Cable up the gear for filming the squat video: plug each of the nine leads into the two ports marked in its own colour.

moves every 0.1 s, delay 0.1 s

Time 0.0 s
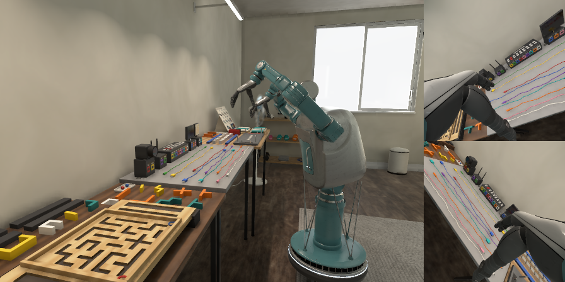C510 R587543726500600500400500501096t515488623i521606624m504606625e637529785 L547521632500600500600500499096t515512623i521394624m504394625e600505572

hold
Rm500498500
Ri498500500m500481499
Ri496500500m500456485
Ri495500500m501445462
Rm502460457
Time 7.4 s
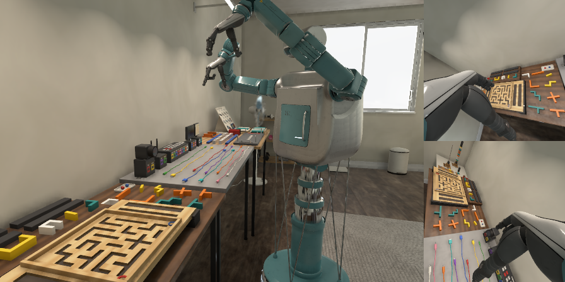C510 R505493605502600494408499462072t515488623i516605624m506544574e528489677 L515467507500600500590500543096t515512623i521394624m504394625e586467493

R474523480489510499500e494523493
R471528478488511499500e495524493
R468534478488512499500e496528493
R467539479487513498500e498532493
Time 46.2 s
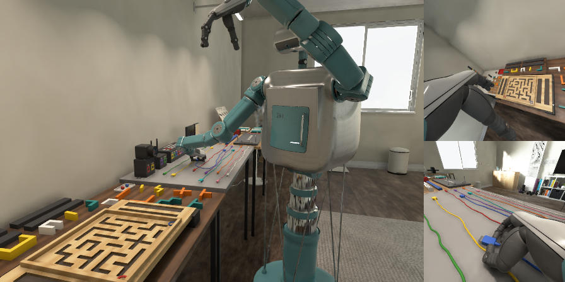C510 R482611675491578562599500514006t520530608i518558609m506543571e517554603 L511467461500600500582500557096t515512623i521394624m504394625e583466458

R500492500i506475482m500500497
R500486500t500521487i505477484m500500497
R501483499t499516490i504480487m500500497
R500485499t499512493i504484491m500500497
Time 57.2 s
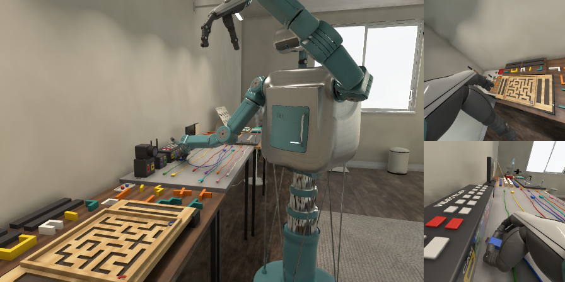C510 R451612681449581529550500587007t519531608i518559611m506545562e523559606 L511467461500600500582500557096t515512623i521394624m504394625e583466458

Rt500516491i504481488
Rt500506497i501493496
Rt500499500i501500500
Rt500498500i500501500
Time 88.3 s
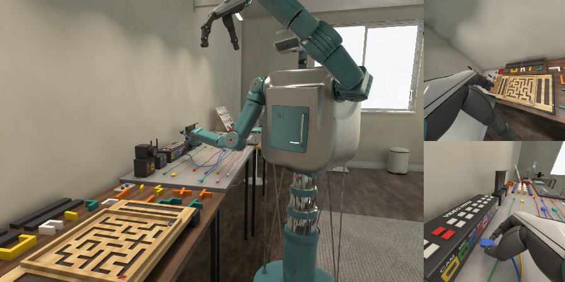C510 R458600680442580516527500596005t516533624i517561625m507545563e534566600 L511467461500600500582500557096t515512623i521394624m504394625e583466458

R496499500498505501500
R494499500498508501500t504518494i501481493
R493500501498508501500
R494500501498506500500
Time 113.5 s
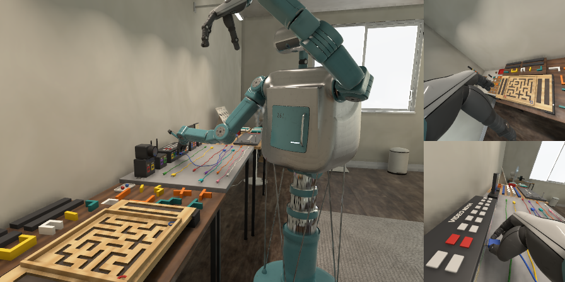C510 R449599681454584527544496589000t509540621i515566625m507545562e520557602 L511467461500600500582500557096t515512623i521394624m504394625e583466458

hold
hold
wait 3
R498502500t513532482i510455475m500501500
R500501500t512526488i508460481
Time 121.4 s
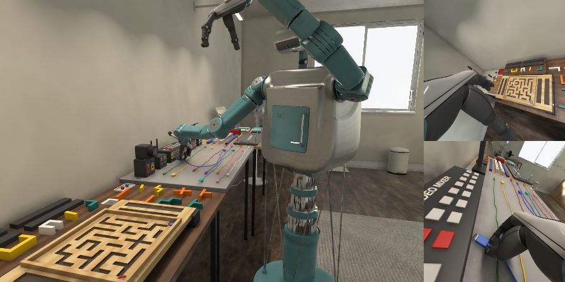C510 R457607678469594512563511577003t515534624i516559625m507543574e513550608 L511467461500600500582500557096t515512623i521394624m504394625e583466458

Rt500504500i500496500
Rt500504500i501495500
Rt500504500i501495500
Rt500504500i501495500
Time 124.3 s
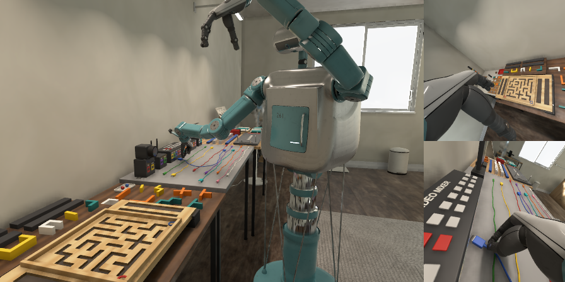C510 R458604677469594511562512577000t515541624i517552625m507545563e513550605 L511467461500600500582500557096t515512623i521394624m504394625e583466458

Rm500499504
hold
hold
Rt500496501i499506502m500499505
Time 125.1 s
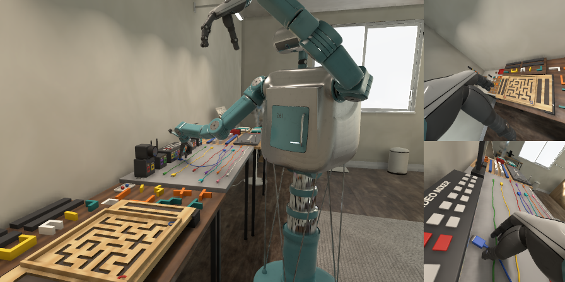C510 R458604677469594511562512577049t515510628i518587629m504561615e513550605 L511467461500600500582500557096t515512623i521394624m504394625e583466458

Rt500477495i503518496
Rt500489497i501508498m500519500
Rm500507500
hold
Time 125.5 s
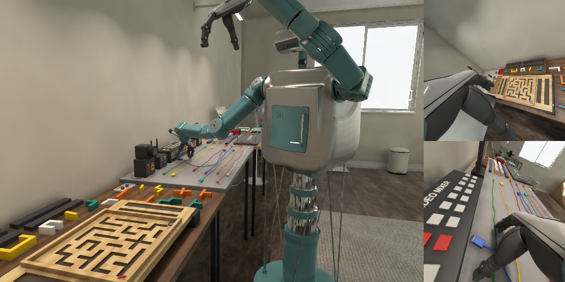C510 R458604677469594511562512577096t515488623i521604625m504606626e513550605 L511467461500600500582500557096t515512623i521394624m504394625e583466458

Rm500502500
Rt500506501i500499500m500499499
Rt500511502i500493501m500493500
Rt500515501i500489500m500488500
Rt500512500m500487500
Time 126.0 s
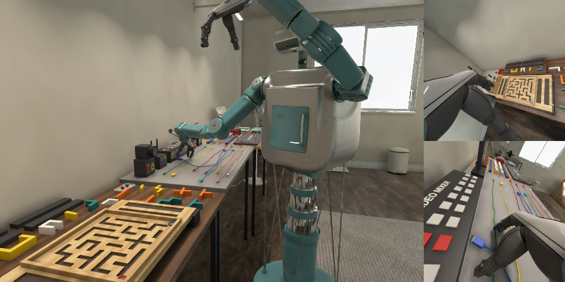C510 R458604677469594511562512577078t516501625i521592627m504597625e513550605 L511467461500600500582500557096t515512623i521394624m504394625e583466458

Rt500509499i501496498m500488500
Rt499510500i500494499m500488500
Rt499513500i500489500m500488500
Rt500513500i500488500m500488500
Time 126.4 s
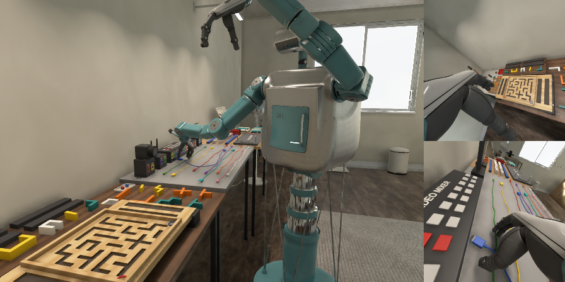C510 R458604677469594511562512577057t515512625i521585625m504583625e513550605 L511467461500600500582500557096t515512623i521394624m504394625e583466458

Rt500510500i500488500m500488500
Rt500509500i500488500m500488500
Rt500499500i500499500m500499500
Rt501505499i500496499m500499499
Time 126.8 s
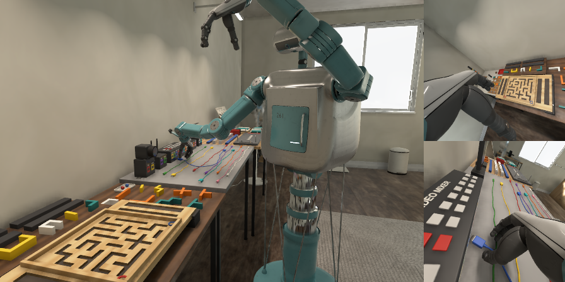C510 R458604677469594511562512577036t515522625i521574625m504572625e513550605 L511467461500600500582500557096t515512623i521394624m504394625e583466458

Rt500502500i500496500m500497500
Rt500502500i500497500m500498500
Rt500506499i500495500m500497500
Rt500501500i500498500
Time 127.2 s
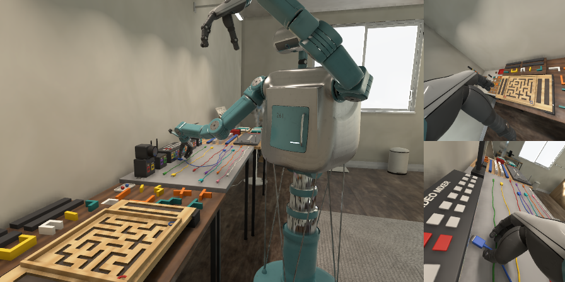C510 R458604677469594511562512577029t515526624i521569625m504569625e513550605 L511467461500600500582500557096t515512623i521394624m504394625e583466458

Rt500504500i500497500
Rt500498500i501500500
Rt500499500i500501500
Ri500501500
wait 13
R499500501
R499500501500500499500
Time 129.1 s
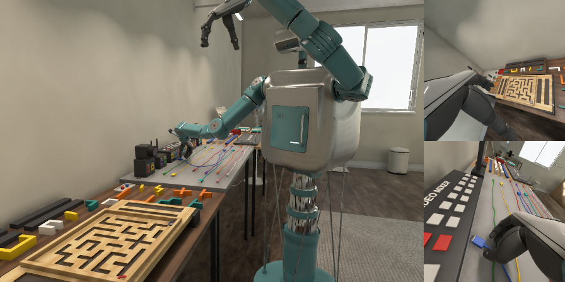C510 R458604677469594511562512577026t515526624i521568625m504568625e513550605 L511467461500600500582500557096t515512623i521394624m504394625e583466458

R498499501500500497500
R496499502500500495500
R495499502499500495500
R496499502499500494500
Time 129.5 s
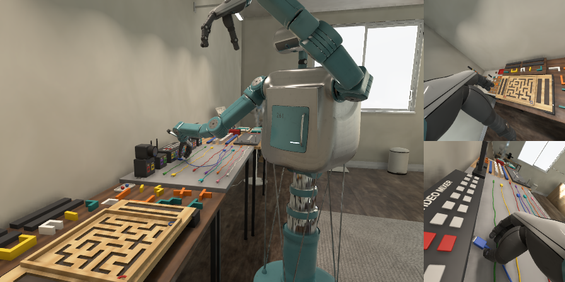C510 R456604678474596511563508577026t515526624i521568625m504568625e510547609 L511467461500600500582500557096t515512623i521394624m504394625e583466458

R496499502500500494500
R496498503500501494500
R496499502499501494500
R496499502499500495500
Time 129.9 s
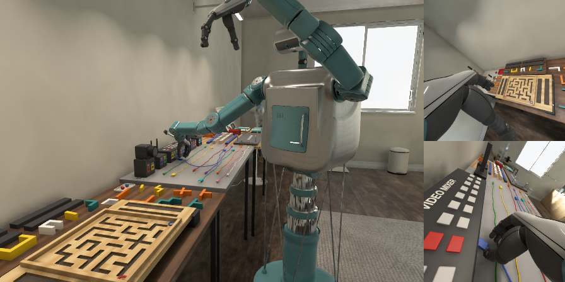C510 R455603679483598510564503577026t515526624i521568625m504568625e507542615 L511467461500600500582500557096t515512623i521394624m504394625e583466458

R497499502500500496500
R498499501500500497500
hold
hold
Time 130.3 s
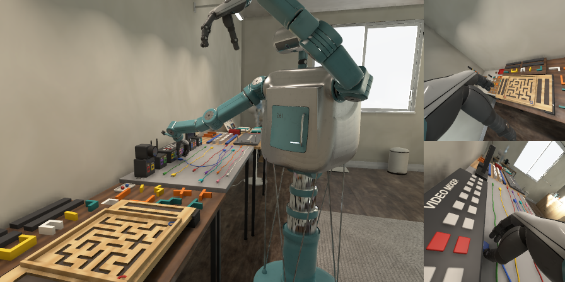C510 R454603679488599510564500577026t515526624i521568625m504568625e505538619 L511467461500600500582500557096t515512623i521394624m504394625e583466458

hold
R500500500
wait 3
R499504501
R497507501
R497509501
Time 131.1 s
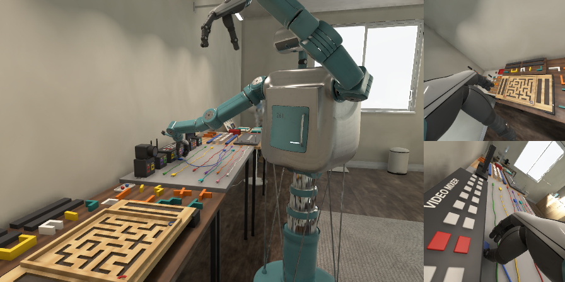C510 R454604680488599510564500577026t515526624i521568625m504568625e505537621 L511467461500600500582500557096t515512623i521394624m504394625e583466458

R498510500
R499508500
R500505500e497482519
R501503500e497486515
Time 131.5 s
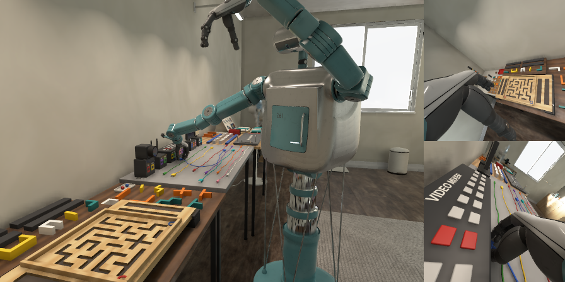C510 R453607680488599510564500577026t515526624i521568625m504567624e504531628 L511467461500600500582500557096t515512623i521394624m504394625e583466458

Rm500500501e498494506
hold
hold
Rm499502502
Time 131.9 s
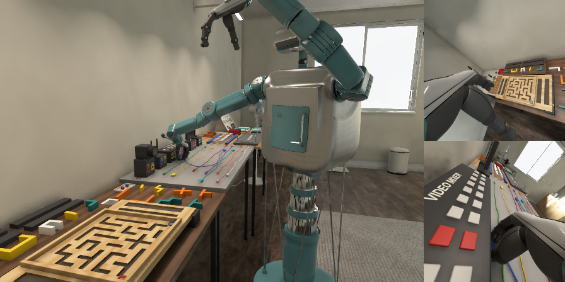C510 R454607680488599510564500577026t515526624i521568625m504566624e504529629 L511467461500600500582500557096t515512623i521394624m504394625e583466458

Rt500502500i500498500m500500501
Rt500504500i500495500m500497501
Rm500496501
Rt500504500i500495500
Rt500503500i500495500m500495500
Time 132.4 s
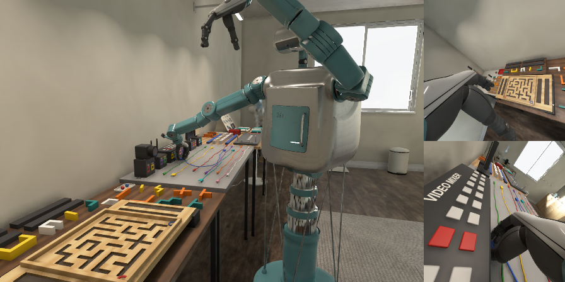C510 R454607680488599510564500576018t515530624i521563625m504563625e504529629 L511467461500600500582500557096t515512623i521394624m504394625e583466458

Rt500499500i500497500m500495500
Ri500501500m500495500
Ri500501500
Rt500505499i500496499m500501500
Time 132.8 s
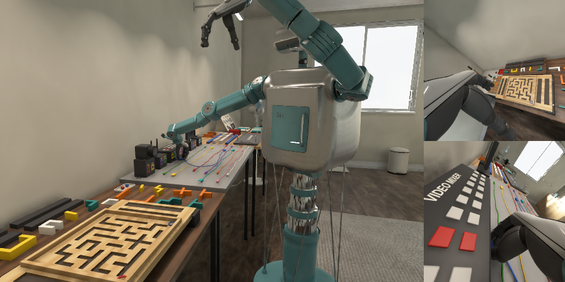C510 R454607680488599510564500577017t515529624i521562626m504559625e504529629 L511467461500600500582500557096t515512623i521394624m504394625e583466458

Rt501513497i499490497m500499499
Rt502520494i499487496m500496498
Rt502521493i499486495m500494498
Rm500494498
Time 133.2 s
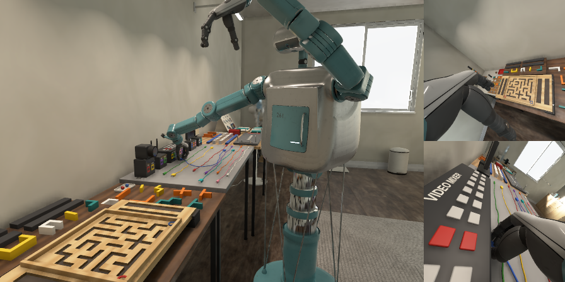C510 R454607680488599510564500577013t515532624i521560625m504559624e504529629 L511467461500600500582500557096t515512623i521394624m504394625e583466458

Rt502519494
hold
hold
hold
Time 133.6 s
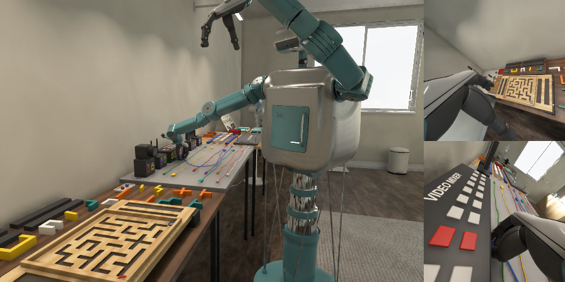C510 R454607680488599510564500576012t515532624i521560625m504559624e504529629 L511467461500600500582500557096t515512623i521394624m504394625e583466458

R499501499e502509493
R500499499e504517487
R501496499e505521482
R503491498t503515495i499487495m501495498e507523479
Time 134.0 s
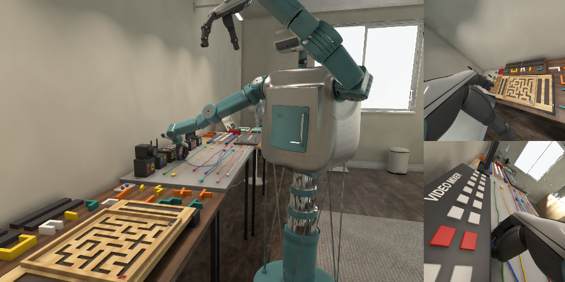C510 R454607680488599510564500577011t514533624i521560625m504558624e505534625 L511467461500600500582500557096t515512623i521394624m504394625e583466458

R507488498t503512496i499489496m500498499
R510486497501498500500
R512488497500494500500
R515491496500489500500t503514496i500488496
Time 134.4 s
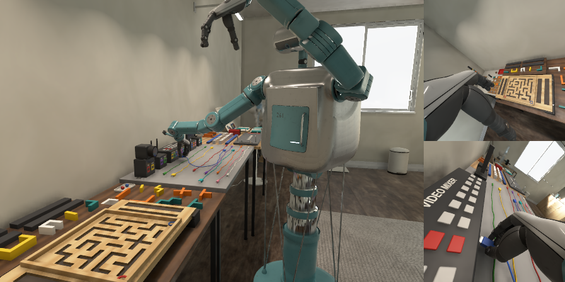C510 R458601678487599509559501580012t514532624i521560625m504557624e510545615 L511467461500600500582500557096t515512623i521394624m504394625e583466458

R517494497500485500500t503513496i500489496m501499500
R518496497501483500500t503514496i499488496
R516497498501482500500t504516495i499487495m500498499
R515498497500483500500t504518494i499486495m500496499
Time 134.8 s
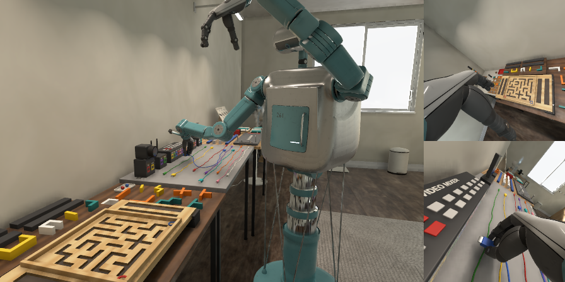C510 R465599677485599506537500593012t514533624i522560625m504558624e520557607 L511467461500600500582500557096t515512623i521394624m504394625e583466458

R512498498500487500500i499485494m500496498
R508499499501491499500t504518494
R504499500t504515495i499487495m500498499
R501500500500499500500t503512496i499489496m500499500
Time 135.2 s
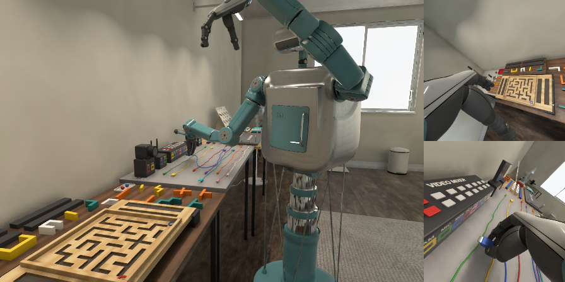C510 R468599677485599505527499596011t515532624i522560625m504557624e526561605 L511467461500600500582500557096t515512623i521394624m504394625e583466458

hold
hold
hold
hold
hold
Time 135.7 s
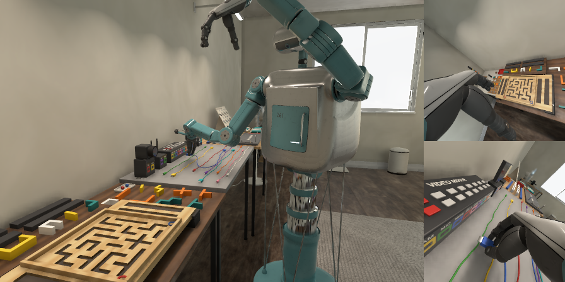C510 R468599676485599504527500596012t515532624i522560625m504557624e526561605 L511467461500600500582500557096t515512623i521394624m504394625e583466458

R495500501
R489500503501501501500
R482500505502502503500
R478500507503502503500
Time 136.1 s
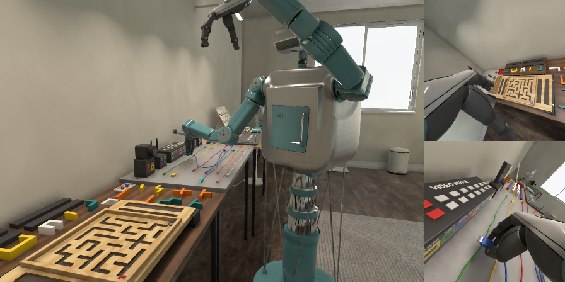C510 R464599678483598506529499596012t515532624i522560625m504557624e523559606 L511467461500600500582500557096t515512623i521394624m504394625e583466458

R477500506503502503500
R479500506502502502500
R485500504t504513496
R490500503
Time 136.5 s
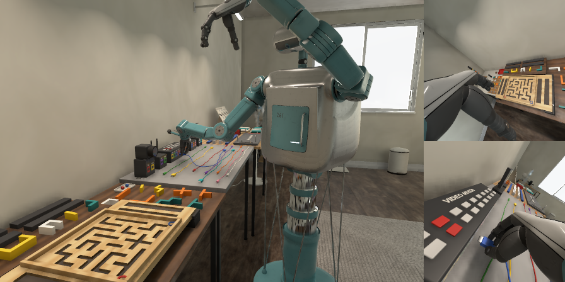C510 R455599680481598509531497595012t515532624i522560625m504557624e518554610 L511467461500600500582500557096t515512623i521394624m504394625e583466458

R493500502500500501500
R494499502
R496500501
Rt504515495i499487495
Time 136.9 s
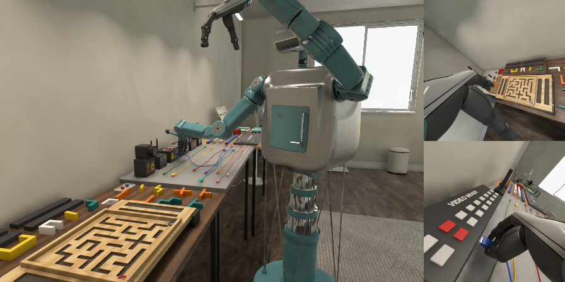C510 R454599681481598509531497595012t514532624i522560625m504557624e516553612 L511467461500600500582500557096t515512623i521394624m504394625e583466458

R497500500t505517495i499486495m500497499
Rt505519494i498485494
R497499500
Rt506518494i499484494m501496498
hold
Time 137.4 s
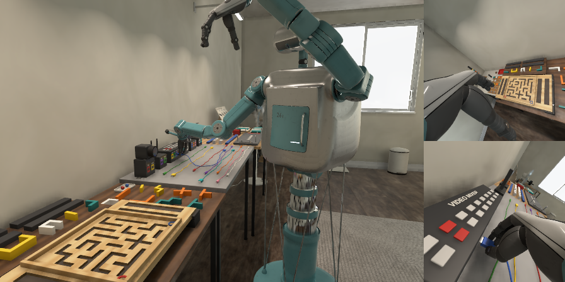C510 R453599681481598509531497595011t514533624i520560625m503558625e516552612 L511467461500600500582500557096t515512623i521394624m504394625e583466458

hold
R498500500
hold
R498500501
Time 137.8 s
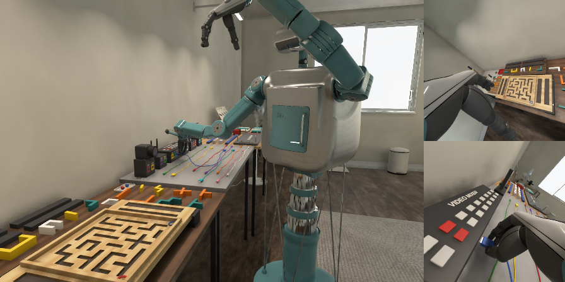C510 R453599681481598509531497595011t514533624i522560625m504558624e516553612 L511467461500600500582500557096t515512623i521394624m504394625e583466458

R498500501
R497500501
R496500501
hold
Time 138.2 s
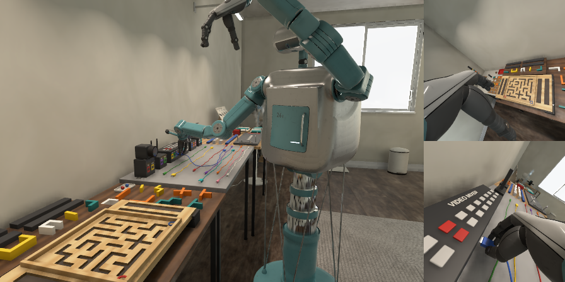C510 R453599681481598509531497595011t514533624i522560625m504558624e516552612 L511467461500600500582500557096t515512623i521394624m504394625e583466458

hold
hold
Rt508518494
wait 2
R497500501499500501500t509530487i498476489m500492496
Rt511543475i498467482m501486493
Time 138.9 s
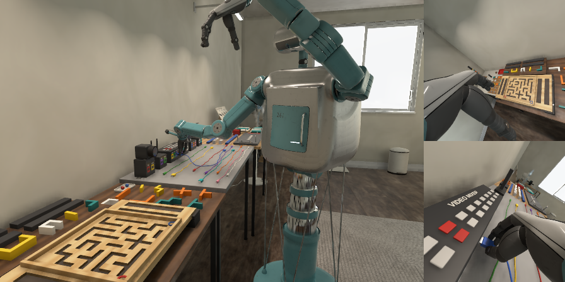C510 R453600681480598509531498595011t514533624i521560625m504558624e516552613 L511467461500600500582500557096t515512623i521394624m504394625e583466458

R497500501498500502500t508545473i498467482m501485492
R497499502497500502500i498467482
Rt509545473i498466482m501484492
R496499500m501483492
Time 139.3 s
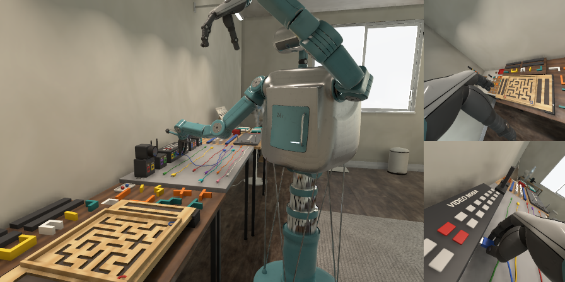C510 R453600682479598506532501595009t512534623i522559625m505558625e516552613 L511467461500600500582500557096t515512623i521394624m504394625e583466458

R496499499501499500500t510546472i497465481
R495498498503499500500
R495499498m499481490
R495499497503499501500
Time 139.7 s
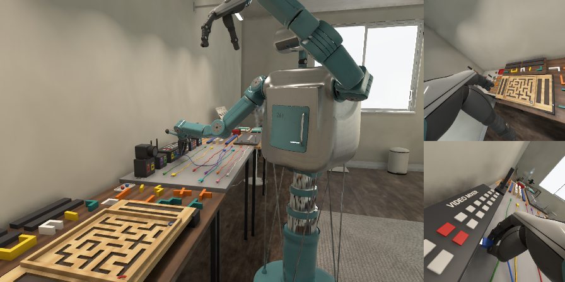C510 R453600682480598509532498595009t509536623i522560626m504559626e516552613 L511467461500600500582500557096t515512623i521394624m504394625e583466458

R496499497503500500500
R497500498503500499500t514546472i497464480m504480490
R497501498501499500500
R496500498499499501500
